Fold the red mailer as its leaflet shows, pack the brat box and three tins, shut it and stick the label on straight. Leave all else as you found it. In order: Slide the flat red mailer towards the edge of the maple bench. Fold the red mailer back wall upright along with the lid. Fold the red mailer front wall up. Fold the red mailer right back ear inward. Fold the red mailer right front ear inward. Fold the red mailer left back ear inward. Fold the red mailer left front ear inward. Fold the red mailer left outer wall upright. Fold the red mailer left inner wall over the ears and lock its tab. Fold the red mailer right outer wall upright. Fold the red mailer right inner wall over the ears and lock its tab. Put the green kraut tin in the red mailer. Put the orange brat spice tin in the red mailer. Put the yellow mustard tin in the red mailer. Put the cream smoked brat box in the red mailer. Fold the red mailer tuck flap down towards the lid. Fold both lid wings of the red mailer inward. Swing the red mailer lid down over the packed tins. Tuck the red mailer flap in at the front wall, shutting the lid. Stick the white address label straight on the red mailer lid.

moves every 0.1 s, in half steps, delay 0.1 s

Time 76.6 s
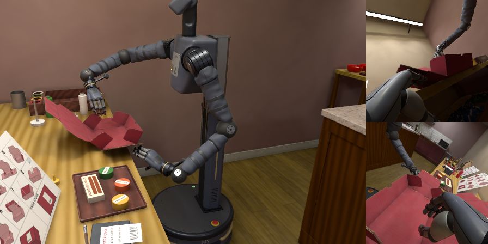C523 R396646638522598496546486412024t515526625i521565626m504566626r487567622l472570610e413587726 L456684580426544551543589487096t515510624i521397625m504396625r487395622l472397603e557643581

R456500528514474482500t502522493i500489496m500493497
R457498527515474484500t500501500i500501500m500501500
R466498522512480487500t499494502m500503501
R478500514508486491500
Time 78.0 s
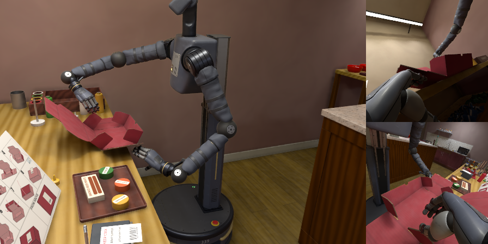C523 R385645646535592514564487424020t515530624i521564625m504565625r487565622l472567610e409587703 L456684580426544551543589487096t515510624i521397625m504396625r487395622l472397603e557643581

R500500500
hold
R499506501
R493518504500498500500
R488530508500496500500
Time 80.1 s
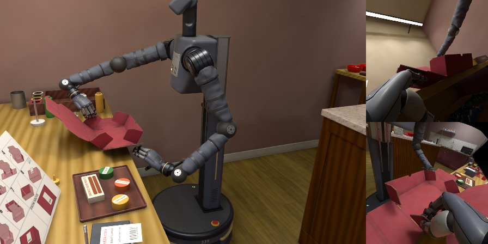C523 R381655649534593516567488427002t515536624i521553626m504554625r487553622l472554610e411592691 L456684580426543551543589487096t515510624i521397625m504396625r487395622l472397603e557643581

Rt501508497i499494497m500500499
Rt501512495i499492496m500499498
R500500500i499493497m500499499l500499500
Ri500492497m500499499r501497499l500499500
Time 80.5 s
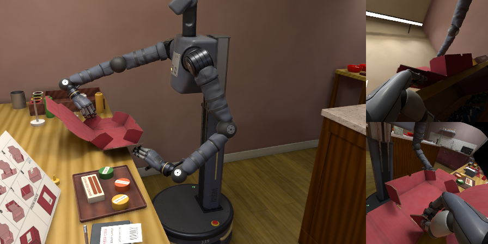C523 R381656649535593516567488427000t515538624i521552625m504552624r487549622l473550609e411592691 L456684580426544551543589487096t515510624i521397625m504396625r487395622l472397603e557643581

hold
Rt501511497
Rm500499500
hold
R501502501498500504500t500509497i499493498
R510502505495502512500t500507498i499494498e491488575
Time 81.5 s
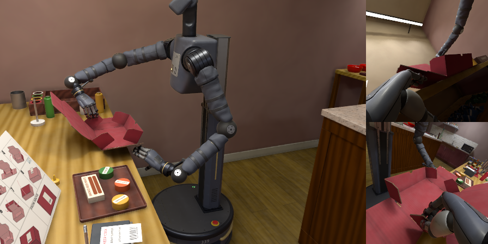C523 R384656650522597511567493426000t516537624i521552626m504552624r488548622l473549609e410590709 L456684580426543551543589487096t515510624i521397625m504396625r487395622l472397603e557643581

R539518508485516532500i499497499r500499499
R541526504490522525500 L500500500
R543534500492528515500i500497499e523502560
R533542498497522505500t500504499
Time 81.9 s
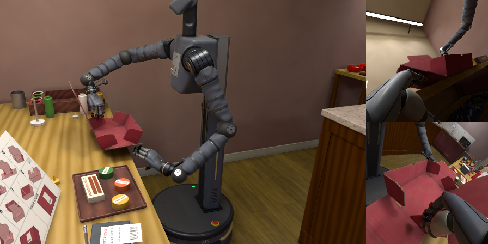C523 R391659651500600501559501419001t515537624i521552626m504553625r487548622l473549609e415589731 L456684580426543551543589487096t515510624i521397625m504396625r487395622l472397603e557643581

R517544498499514499500
R507546499502506496500
R504548502502502496500
R501544501503500495500
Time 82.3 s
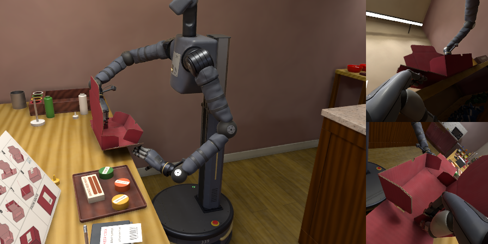C523 R396668650499600500549500413001t515536624i521552626m504553625r487548621l473549609e417592734 L456684580426543551543589487096t515510624i521397625m504396625r487395622l472397603e557643581

R501538501503498492500
R499528501507494486500r501500500
R499522501508488479500
R497522500507490481500
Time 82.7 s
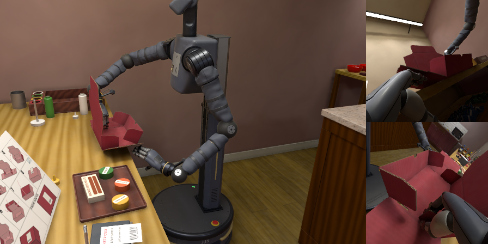C523 R396673650503600501550500413001t515536624i521552626m504553625r487548621l473549609e417595730 L457684580426543551543589487096t515510624i521397625m504396625r487395622l472397603e557643581

R500522503504494489500
R503522503
R503522503
Lt500498500i500501500m500502500r500501500l500501501
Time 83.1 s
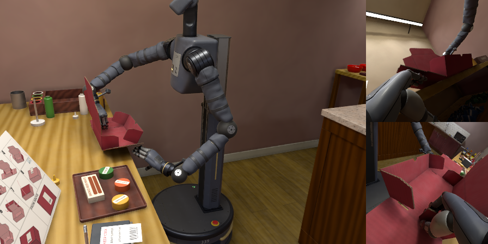C523 R396673650512599505555498416000t516536624i521552626m504552624r488548621l473549609e416596725 L457684580426543551543589487096t515510624i521397625m504396625r487395622l472397603e557643581

L495490510501500499500t500495501m500501500r500503500l500502501
L490478525506498498500t500498500m500501500r500502500l500501500e516492510
L487462533514498495500t500496501i500503501m500502500r500504500l500502501
L488450535523500496500t500485502i499509502m500505500
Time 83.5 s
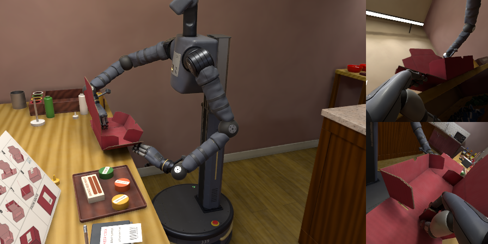C523 R396673650512599505555498416000t516536624i521552626m504552624r488548621l473549609e416596725 L456681583426543552544589490093t515506624i521398625m504397625r488398622l472399604e558642582

L488442532531504499500t501474502i499514502m500508501
L488438526535504501500t501475501i500512502m500507501
L485440532531510499500t500489500i500503500m500503500r500499500
L483444544526520496500t499511500i501492499m500497500r500498500l500499500e502496485
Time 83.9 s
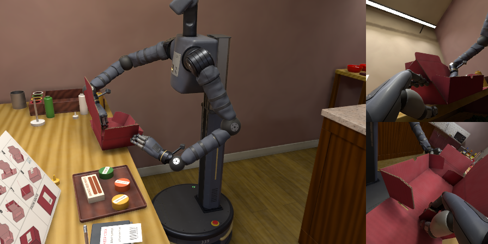C523 R396673650512599505555498416000t516536624i521552626m504552624r488548621l473549609e416596725 L454668590428531562546588510055t516480627i520415628m504405626r488401622l472400605e562641585

L481456548523518499500t499526499i501485498m500493500r500497500l500498499e496500490
L485474543523508501500t500523498i501488498m500496500r500501500l500501500
L486488536525496507500t500516497i501490497m500495499r500498500l500498499
L487498530528486510500t500505498i501495498m500500499r500500499l500499500
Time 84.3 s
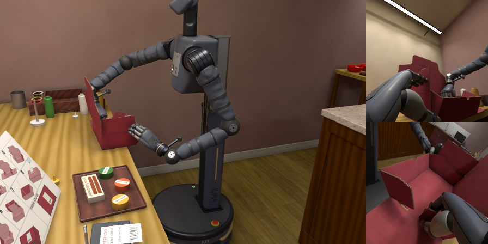C523 R396673650512599505555498416000t516536624i521552626m504552624r488548621l473549609e416596725 L451659600434518573547586521088t515504625i521401626m504400626r488399622l472402605e561641586

L483496523518486511500t500498500i501500500r500501500
L479488516504492507500t500489502i500507502m500504500r500504500l500502501
L475484508487498503500t501477502i500514502m500507500l500502501
L473484505475502498500t501466500i499518502m500510501r500506500l500505502
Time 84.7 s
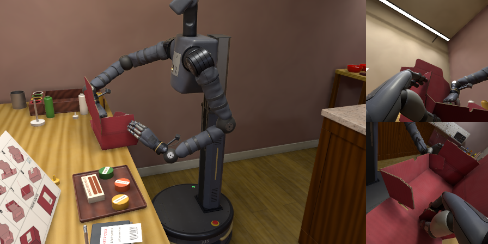C523 R396673650512599505555498416000t516536624i521552626m504552624r488548621l473549609e416596725 L448657605427507568539586532084t515501625i521402626m504402625r488401622l472401605e557643596

L473486505468502497500t502456494i499523501m500512500e504500465
L475492508463502495500l500502501
L481500512462500491500t501472487i500526494m500521497r500507500l500505502
L485504513464498486500t499486493i501515497m500515498r500511500l500510502
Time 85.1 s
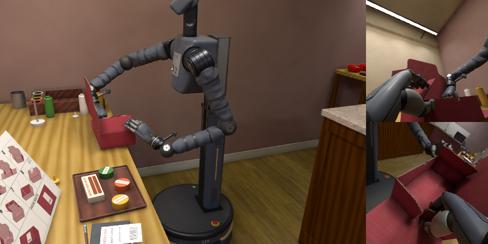C523 R396673650512599505555498416000t516536624i521552626m504551624r488548621l473549609e416596725 L444655606429525566541591511032t519465623i520420628m504415625r488406622l472405607e558643591

L489510512466496482500t498501500i500502499m500501500r500503500l500503501
L494514511466494479500t499510507i500494501m500494502r500502500l500498499
L492516509465494478500t499508507m500494502r500499500l500499499
L492520509466496477500t498507505i500499500m500500501r500502500l499501499e508478421
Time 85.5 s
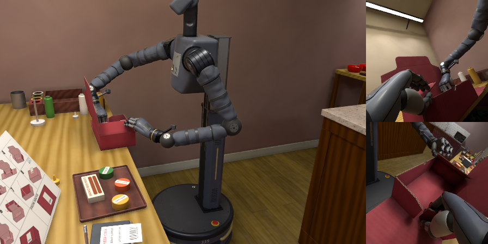C523 R396673650512599505555498416000t515537624i521552626m504551624r488548621l473549609e416596725 L443656608432548555552585490013t520452619i520426626m504422625r488413622l472410608e562640584

L491520508472498480500t498510505i500500501m500499500r500499500l500501500e497478412
L491520508475498484500t498516505i500497501m500497499r500496500l500498499e486478411
L490522506478498484500t498531507i500487503m500488500r500488500l501490498e472474399
L491520505481500487500t496523508i500500501m500502500r500502500l500501500e461468396
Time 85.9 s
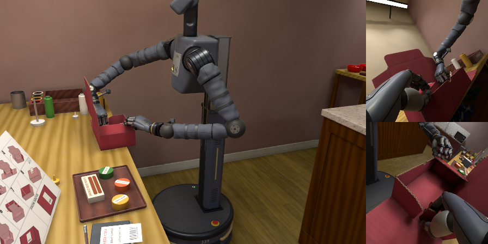C523 R396673650511599505554498416000t515537624i521552626m504551624r488548621l473549609e416596725 L443657609438566542562574476009t521445617i520423627m504419625r488410622l472409607e563635566

L494518502482504489500t496536509i500497500m500497500r500498500l500499500e476488455
L493522498481506485500t495553507i501488498m500491499r500492500l500496499e497516521
L495526494481508482500t493559506m500497500r500497500l500501500e502526544
L498532489479514479500t492572501i501481496m500494500r500493499l500498499e486518518
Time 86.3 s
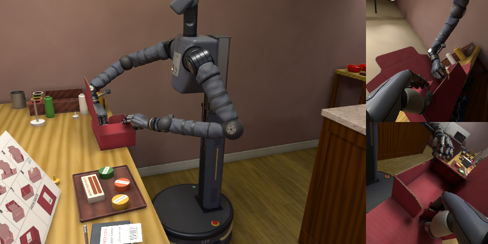C523 R396673650511599505555498416000t515537624i521552626m504551624r488548621l473549609e416596725 L442656609444575536567566466027t524452616i520410628m504410625r487403622l472403606e558632556

L500536482476522476500t489568501i501484495m500499500r500498499l500501501
L499542474477528477500t489575497i501489497m500489500r500492500l500493497
L496548471480530480500t484569497i500498499m500494500r500498500l500499500
L493550471481534487500t482572494i500502501m500492500r500498500l500499500
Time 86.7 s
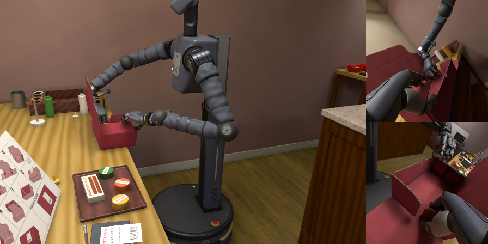C523 R396672650511599504554497416000t515537624i521552626m504552624r488548621l473549609e416596725 L442655608459584534567554448047t529460620i521392623m504404625r487397622l472404606e552634554

R501528501 L486554472482538492500t481568494i500504501m501499500r500504500l500504502e441482445
L480554475485540495500t479569494i500504502m501501501r500506500e439492464
L477556477487540498500t479567495i500508502m501506501r500509500l500505502
L474556480490538501500t476568495i500509501m501508500r500509500
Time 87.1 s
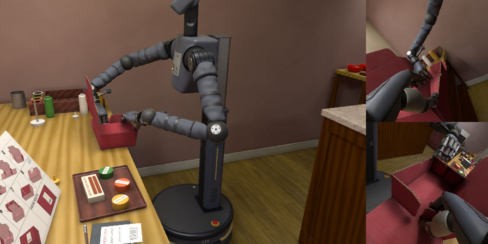C523 R396672650511599504555497416000t515537624i521553626m504551624r488547621l473549609e416596725 L441655607471587539552549430044t533458620i521397625m504401625r488402622l472407608e539631542

R501526501 L474554483491534502500t471568496i500508500m501508500r500508500
L481552485491522502500t466567496i500506499m500506500
Lt465567496i500505500m500504500
Lt464567495i500505500m500503500
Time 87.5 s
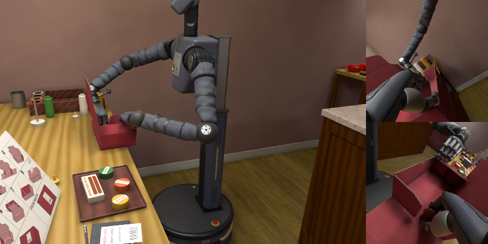C523 R396673651511599505555498416000t514537624i521553626m504551624r488547621l473549609e416597725 L439655607479587545537549421033t533457619i521408625m504409625r488411622l472410609e529631540

R500522500 Lt465567495
L484556482t464567495
Lt464566494
L484556485491500502500t461566493m499500500
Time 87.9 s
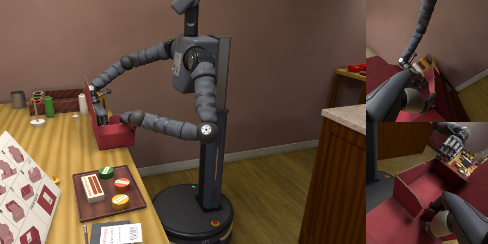C523 R396673651511599505554498416000t514537624i521552626m504551624r488547621l473549609e416597725 L440655606479587544537549421030t526456619i521412625m504410625r488412622l472410609e529631540

Lt463565493
Lt465566493m500499500
Lt471567493
Lt473567493
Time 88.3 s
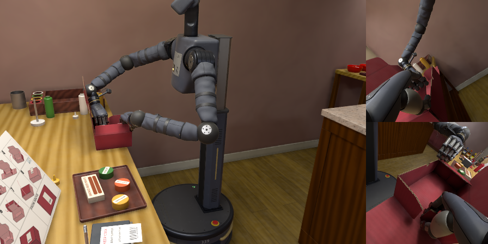C523 R396673651511599505554498416001t515535624i521552626m504551624r488547621l473549609e416597725 L440655606478587543535548420029t513455618i521412625m503409625r488412622l472410609e529631540

Lt476568494
Lt480568495
Lt483569495m501500500
Lt484569496
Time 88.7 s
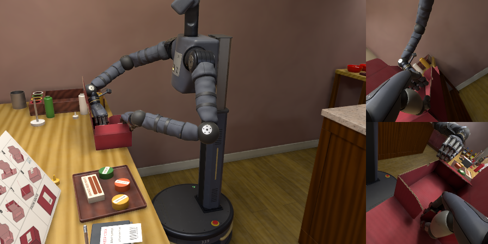C523 R397673651511599505554498416002t514535625i521552626m504551624r488547621l473549609e416597725 L440655606477587543535548420030t512455618i521412625m504408625r488412622l472410609e529631540

Lt486569496
Lt489570496m500500501
Lt491570496
hold
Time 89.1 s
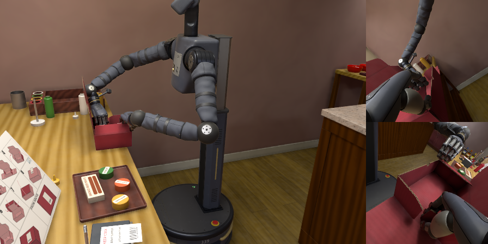C523 R397673651511599505554498416001t515535625i521552626m504551624r488547621l473549609e416597725 L439655606477587543535548420031t514456619i521412625m505408625r488412622l472410609e529631540

Lt489569497
hold
Lm499501500
Lt491570497
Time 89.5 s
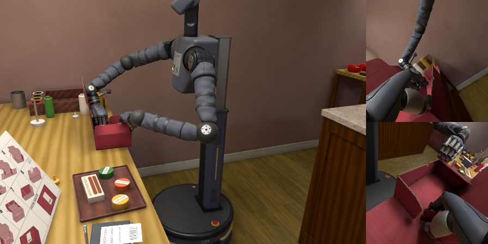C523 R396673651511599505554498416001t515535625i521552626m504551624r488547621l473549609e416597725 L439655606477587543535548420031t516456619i521412625m505408626r488412622l472410609e529631540

Lt493571497
Lt493571497
Lt493571497
Lt492570497
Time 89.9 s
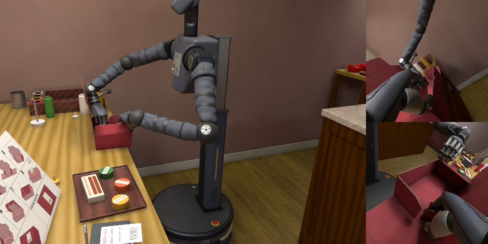C523 R396673651511599505555498416001t515535625i521552626m504551624r488547621l473549609e416597725 L438655606477587543535548420032t520457619i521412625m504408626r488412622l472410609e528631540

Lt492570497
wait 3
Lm500500499
Lt490570496
hold
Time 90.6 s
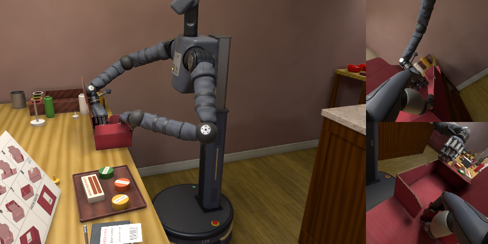C523 R396673651511599505555498416001t515535625i521552626m504551624r488547621l473549609e416597725 L438655606477587543536548420032t521457619i521412625m504408625r488412622l472410609e528631540

Lm500501500
Lt493571497
Lt491570497
Lt493569497i500501500m500501501
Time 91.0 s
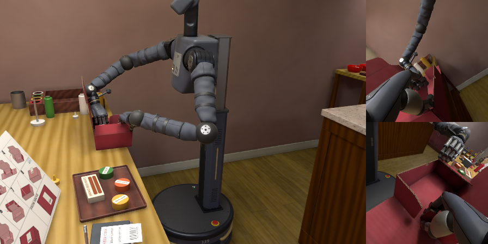C523 R396673651512599505555498416001t515535625i521552626m504551624r488547621l473549609e416597725 L438655606477587543536549420032t521457619i521412625m504408625r488412622l472410609e528631540

Lt491569497
hold
hold
hold
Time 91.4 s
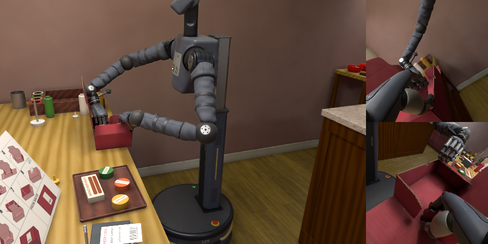C523 R396673651512599505555498416001t515535625i521552626m504551624r488547621l473549609e416597725 L438655605477588543536548420031t521457619i521413625m504408625r488412622l472410609e528631540

hold
Lm500502500
hold
Lt490569497
Lm499502500
hold
hold
hold
Lm500501500
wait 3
Lm501501500
Lt490568497
hold
hold
Lt493568497i500499500
Lt494569497
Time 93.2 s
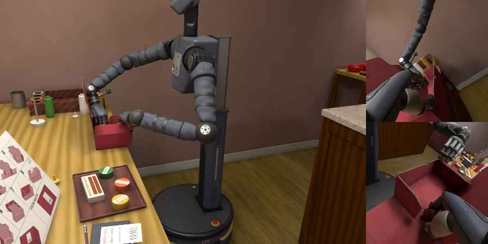C523 R396673651512599505555498416001t515535625i521552626m504551624r488547621l473549609e416597725 L438655606477588542536548420031t521457619i521413625m504408625r488412622l472410609e528631540

Li499499500m500500501
hold
Lt493569498
Lt493569497
Lt494568497
Lt493568497
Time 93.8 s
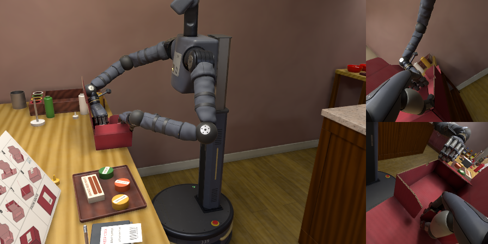C523 R396673651512599505555498416001t515535625i521552626m504551624r488547621l473549609e416597725 L438655606477588543536548420032t522457619i521412625m504408626r488412622l472410609e528631540

Lt493569497m499500499
Lt492569497
Lt494569497
Lt493569497i501501500
Lm500502500
Lt493569497m501504500
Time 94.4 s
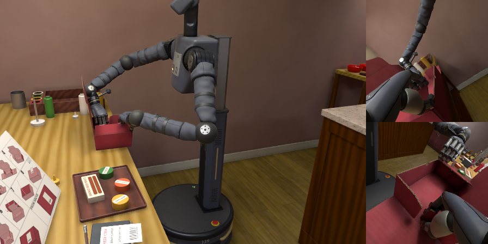C523 R396673651512599505555498416001t515535625i521552626m504551624r488547621l473549609e416597725 L438655605477588543536548420031t522457619i521412625m504409625r488412622l472410609e528631540

hold
Lm500504500
Lm500504500
Lm500504500
Lm500504500
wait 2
